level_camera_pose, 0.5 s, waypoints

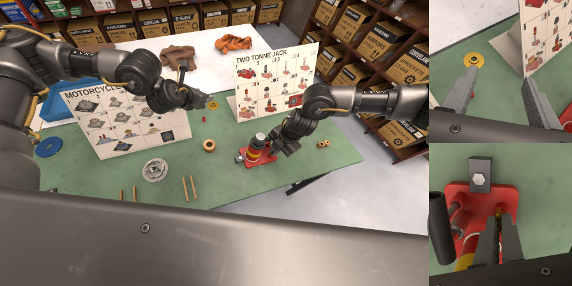R 249 609 315, -11 99 1, 54 6 -84, 5. L -39 425 459, 43 59 69, 85 0 -53, 54. Base. Camera 669, 0 86 51, 100 0 0
R562652329489599501554506416005 L490606365543559569585500447054 B500500500

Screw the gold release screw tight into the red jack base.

R562653329488599501495500400000
